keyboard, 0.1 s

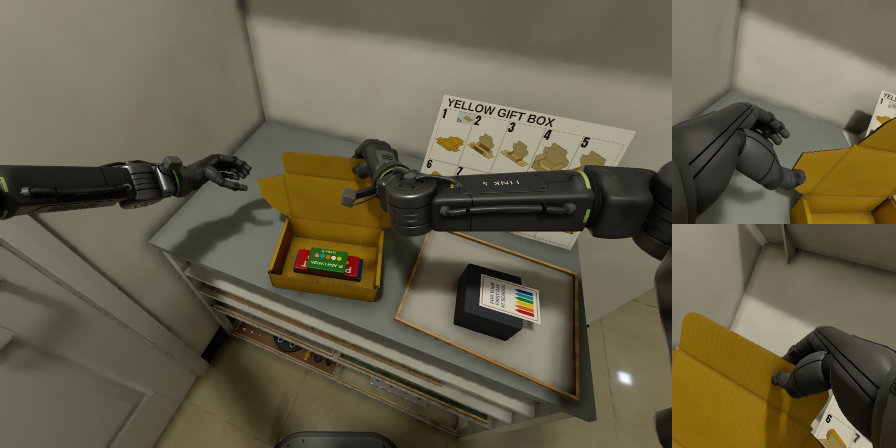R 41 391 457, -33 78 53, 6 -54 84, 0, tips 15 36 103, 17 46 106, 4 43 105, -10 41 102, -23 41 92. L -202 457 497, 86 50 5, 6 0 -100, 43, tips 13 -11 105, 18 -68 105, 3 -67 105, -10 -67 102, -23 -70 92. Base. Camera 1420, 0 78 63, 100 0 0

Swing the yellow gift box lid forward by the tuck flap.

R> f2 s3 i4 L> x1
